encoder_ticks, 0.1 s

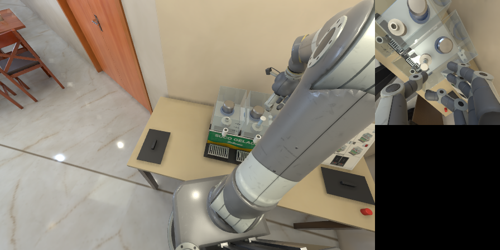R joints 51 12 13 109 -24 62 11, 442 -335 377, 6 -11 -99, 45 -88 12, 45, tips 0 -35 176, 30 31 178, 0 33 178, -30 -16 152. Torso joints 823. Base. Camera 10 147 921, 56 -8 -82, -15 -99 0
2627,2188,2191,3284,1780,2756,2173,45,0,-35,176,30,31,178,0,33,178,-30,-16,152,823,0,0,2048

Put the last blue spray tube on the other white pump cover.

2653,2223,2206,3203,1773,2812,1967,45,0,-36,176,30,31,178,0,33,177,-30,-16,152,823,0,0,2048
